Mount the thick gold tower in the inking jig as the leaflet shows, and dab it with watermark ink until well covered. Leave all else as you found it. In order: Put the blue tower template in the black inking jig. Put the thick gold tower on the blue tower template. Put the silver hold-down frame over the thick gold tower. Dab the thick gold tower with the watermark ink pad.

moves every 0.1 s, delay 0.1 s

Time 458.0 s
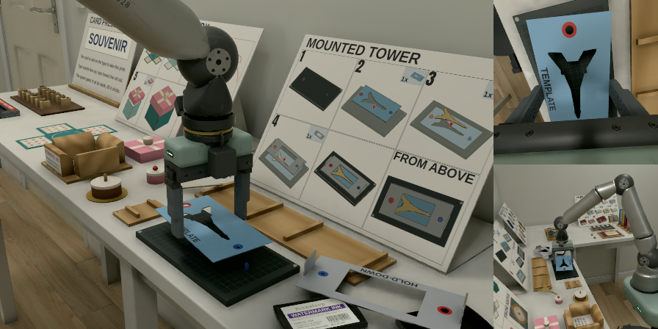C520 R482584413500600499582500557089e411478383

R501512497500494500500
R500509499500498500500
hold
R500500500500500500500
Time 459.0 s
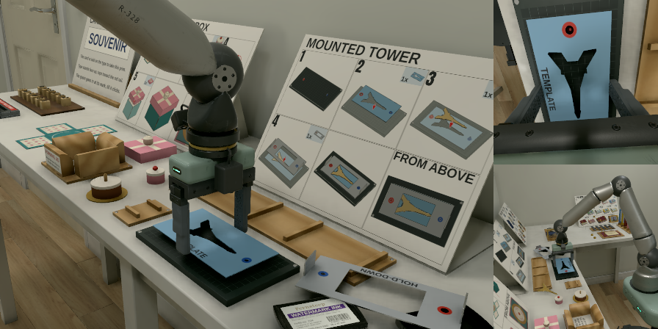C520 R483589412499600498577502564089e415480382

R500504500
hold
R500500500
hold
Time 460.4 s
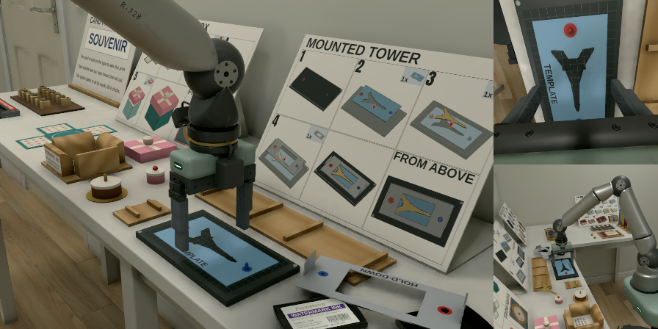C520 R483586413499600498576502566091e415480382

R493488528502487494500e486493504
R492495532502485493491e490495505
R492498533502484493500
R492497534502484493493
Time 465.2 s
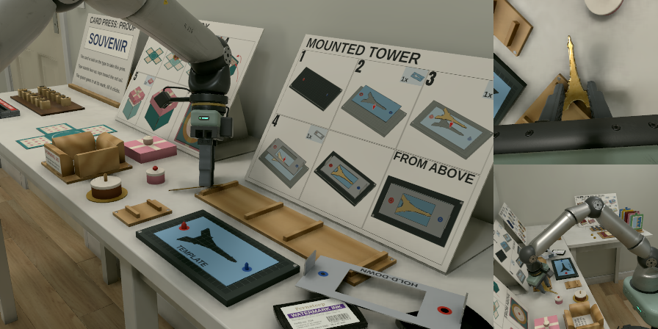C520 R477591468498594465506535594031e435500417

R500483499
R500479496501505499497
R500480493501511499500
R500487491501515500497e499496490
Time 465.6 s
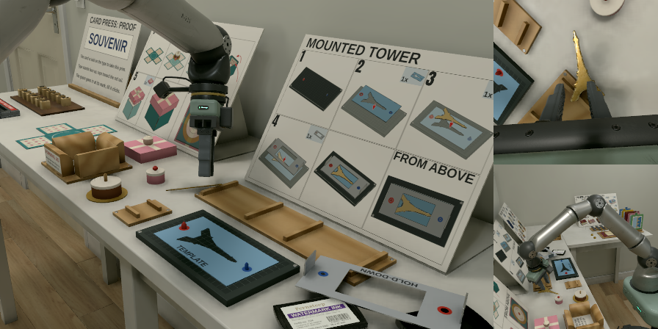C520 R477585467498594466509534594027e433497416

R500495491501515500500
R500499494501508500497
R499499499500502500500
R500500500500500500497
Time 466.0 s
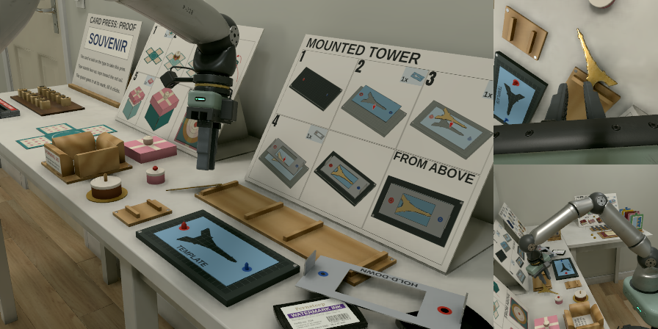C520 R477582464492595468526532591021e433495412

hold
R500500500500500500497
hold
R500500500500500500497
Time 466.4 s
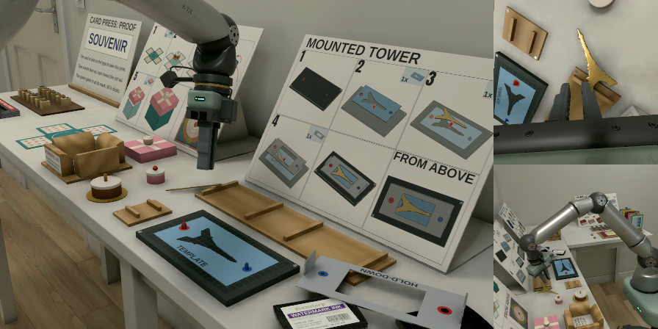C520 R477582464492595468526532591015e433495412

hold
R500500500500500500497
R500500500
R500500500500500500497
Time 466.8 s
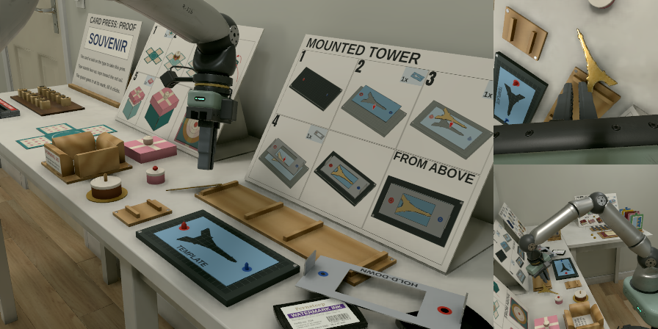C520 R477582464492595468526532591008e433495412

hold
R498501500502498500526
R495503501504495500500
R491505503507492499500
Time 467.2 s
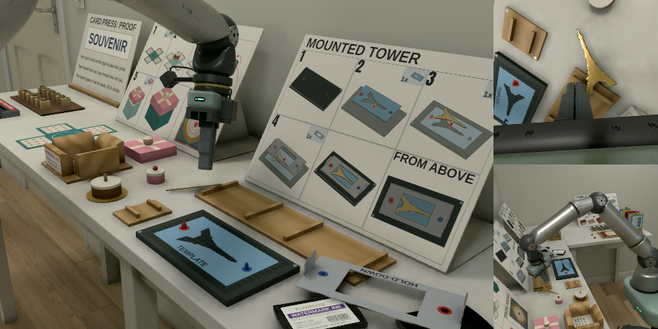C520 R476582464493595469525531592014e432495412

R488506504510489499500
R487506504511488499500
R487507505511488500500
R486507505511488500500
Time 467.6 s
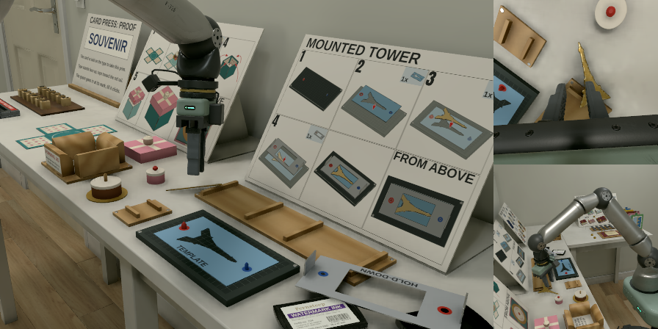C520 R472584465498598481511519598026e429490406

R486507505511488499500
R488510504510490499500
R492513503507493500500
R496514501504496501500
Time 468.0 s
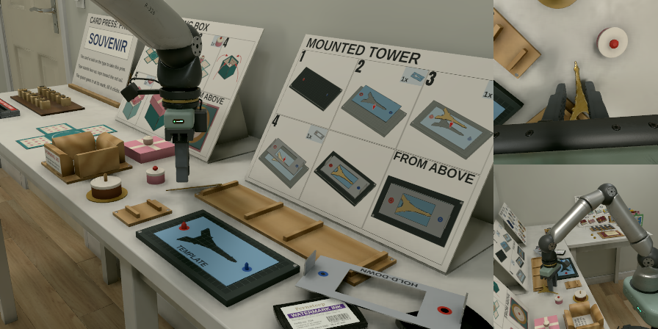C520 R466588468501600497494503600026e425487400

R499513501
R500509500500500500500
hold
hold
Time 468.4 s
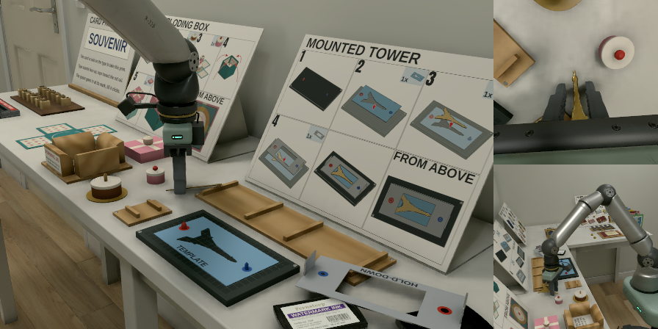C520 R465593468500600500490500599026e427488400

R500500500500500500497
R500500500500500500496
hold
R500500500500500500497
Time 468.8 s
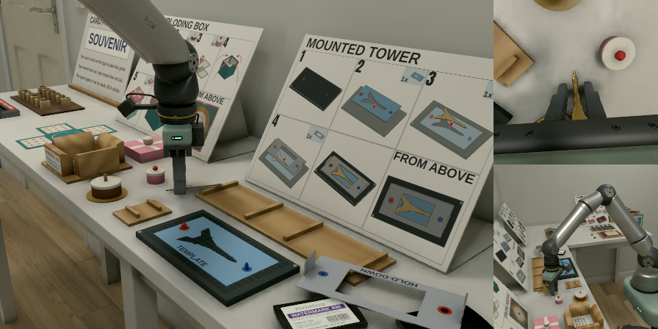C520 R465594468500600500490500599022e427488400

hold
R500500500500500500497
hold
R500500500500500500497
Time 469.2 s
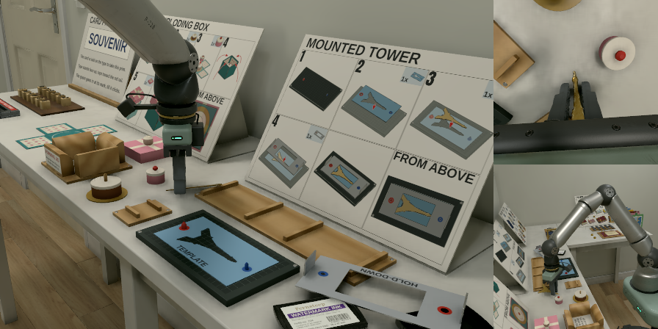C520 R465594468500600500490500599016e427488400

hold
R500500500500500500497
hold
R500500500500500500497
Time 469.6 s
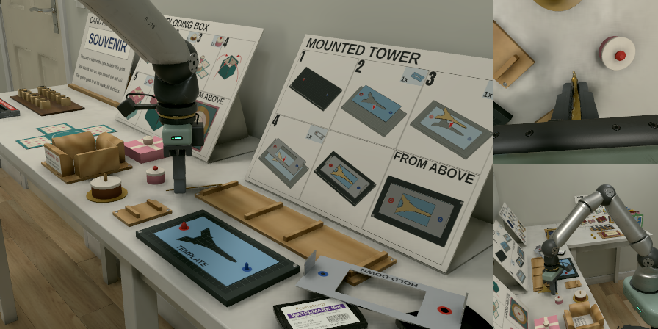C520 R465594468500600500490500599010e427488400

hold
hold
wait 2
R500500501500496500500
R500500501500491500500
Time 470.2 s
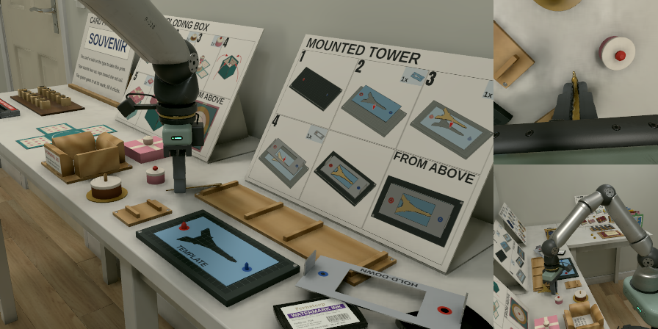C520 R465594468500600500490500599008e427488400

R499500502500488500500
R499500503500487500500
R499500503500487500500
R499500502500487500500
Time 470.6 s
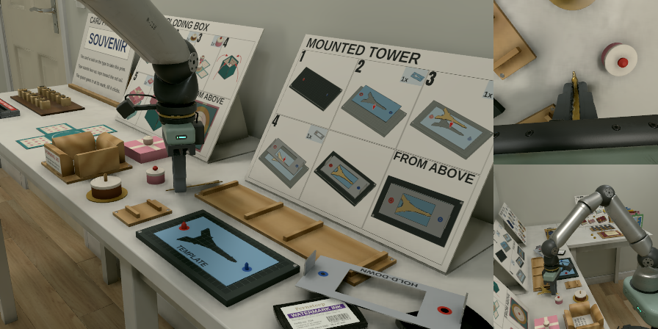C520 R464593469500600500474500596008e429489399

R499500503500487500500
R499500503500487500500
R499500502500488500500
R499500501500491500512
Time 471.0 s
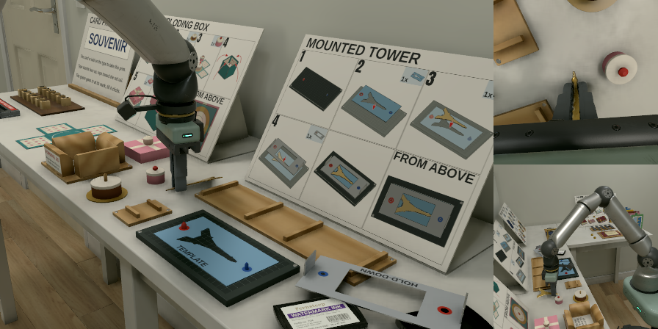C520 R464593470500600500455500589008e430490399

R499500501500495500500
hold
hold
R501499500
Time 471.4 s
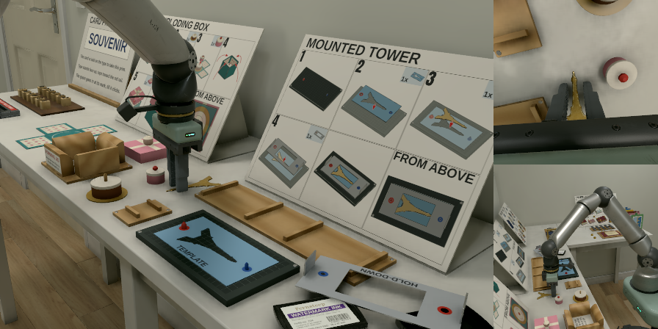C520 R464593470500600500447500585020e431491398

R504495502
R507491505500500500512
R514492509
R519495511500500500506
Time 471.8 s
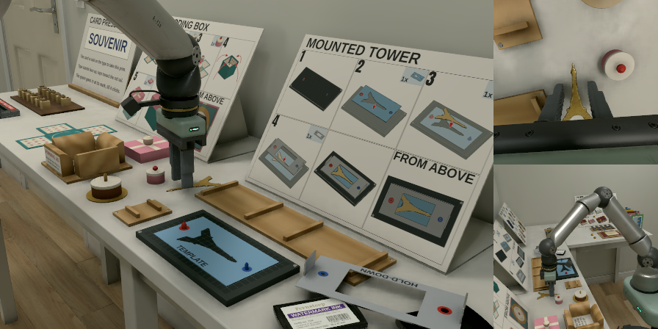C520 R466591472500600500447500585032e431491399

R518498511
R513499509
R507500504
hold
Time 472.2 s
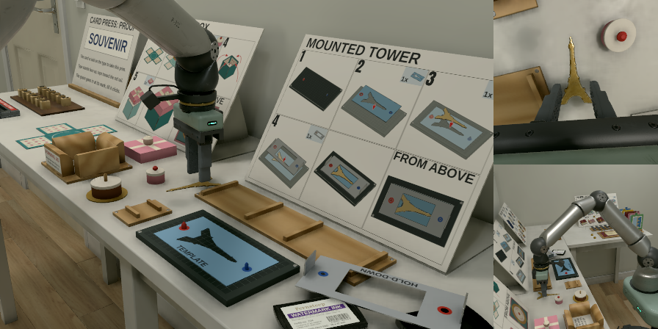C520 R473590476500600500447500585038e435495402

R500499500
hold
R500501500
R501505499
R501508499500501500500
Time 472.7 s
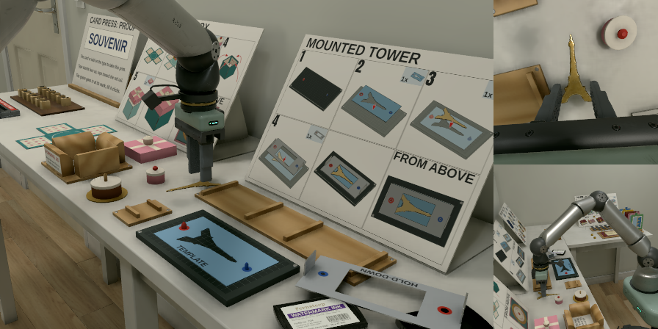C520 R473590476500600500447500585038e436495402

R501509499
R500508500
R500505500
hold
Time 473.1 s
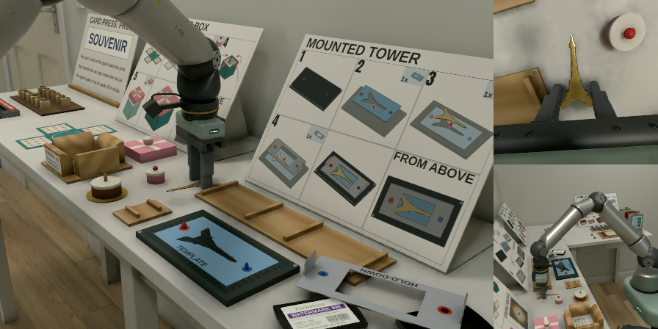C520 R473594476500600500448500585038e437497402

hold
R500501500500500500497
hold
R500501500500500500497
hold
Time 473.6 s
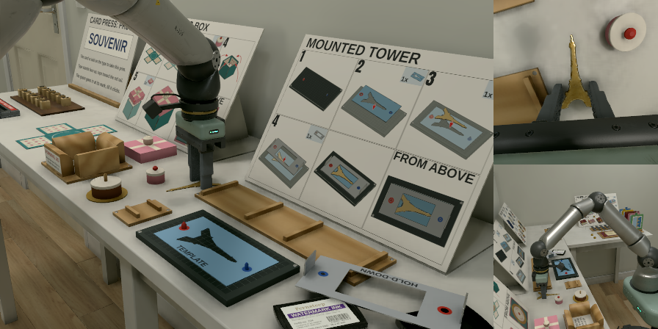C520 R473594476500600500448500585035e437497402

R500501500500500500497
hold
hold
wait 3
R500492500
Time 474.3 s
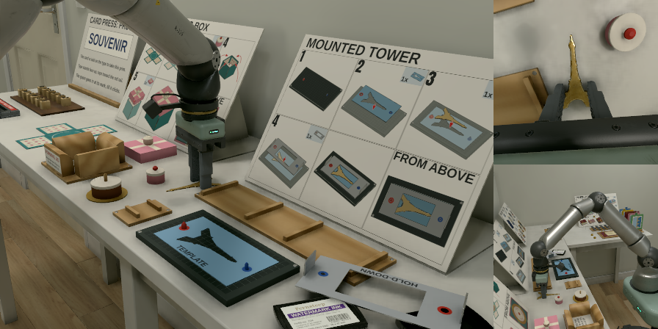C520 R473594476500600500448500585031e437497402

R500483500500501500500
R500476497500505500500
R501475494500509500500
R501483492500513500500
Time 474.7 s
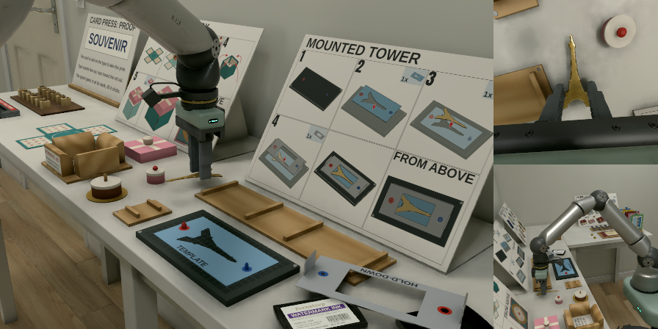C520 R473587475500600500451500587031e434494401

R501494490500517500500
R502499489500518500500
R501499489500518500500
R502500489500518500500
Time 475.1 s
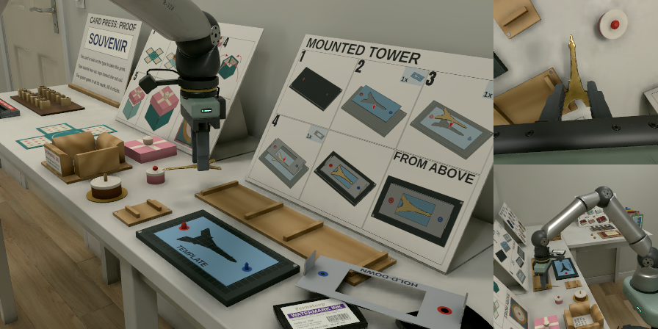C520 R474583471500600500473500596031e430490400

R501500489500518500500
R501501489500518500500
R501500489500518500500
R502500489500518500500
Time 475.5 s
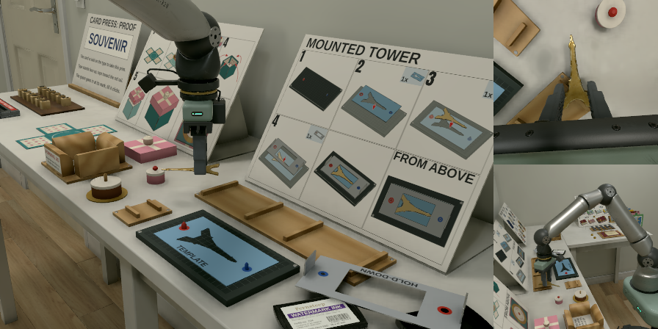C520 R474583466500600500500500600031e427488398

R502500489500518500500
R501500489500518500500
R501500489500518500500
R501500489500518501500
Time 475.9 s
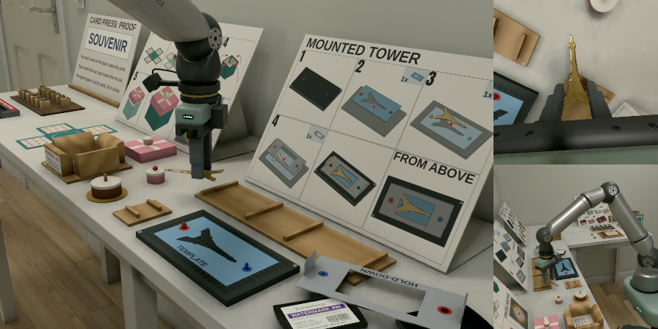C520 R475583461501600500528500596031e423485398

R502500489499518500500e496497496
R501500489500518500500
R501500489500518500500
R501500489500518500500
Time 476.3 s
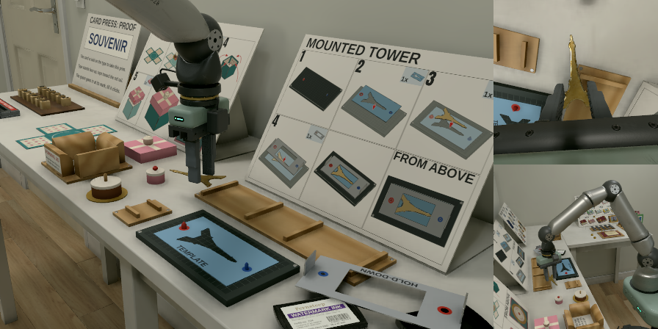C520 R476583457500600500553500585031e421484396

R501500489500518500500
R501500489500518500500
R501500490500518500500
R501500491500518500500
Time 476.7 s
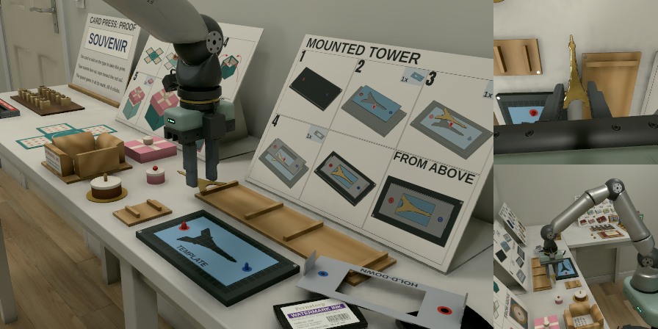C520 R476583452501600500575500567031e418482396

R500500491500518500500
R500500491499518501500
R500500491500518501500
R500500491500518500500
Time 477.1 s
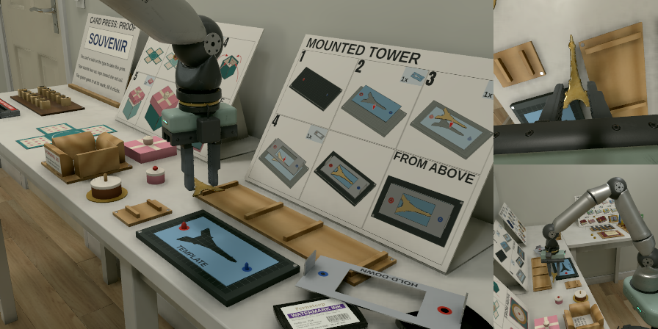C520 R476583448500600500590500543031e416481396

R499499491500518500500
R499500493500518500500
R500500492500518500500
R500500492500518500500
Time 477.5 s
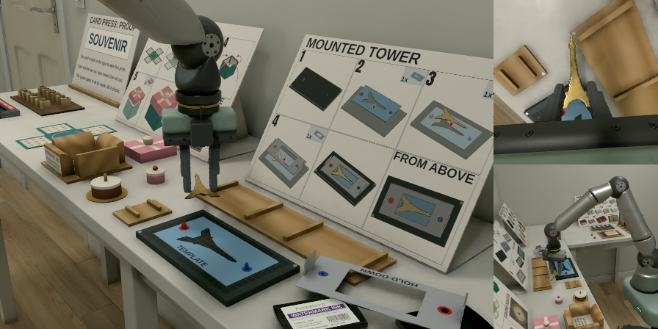C520 R476583444500600500599500517031e414479396

R499500492500518500500
R499500492499518500500
R499500492499518500500
R499500492500518500500
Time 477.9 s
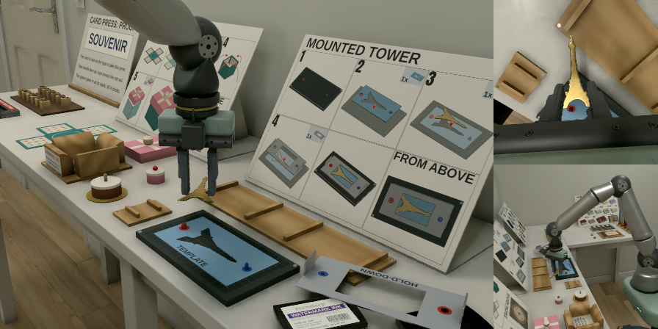C520 R476583440500600500599500489031e411478396

R499500492500518500500
R500500492500518500500
R500500492500518500500
R499500492500518500500
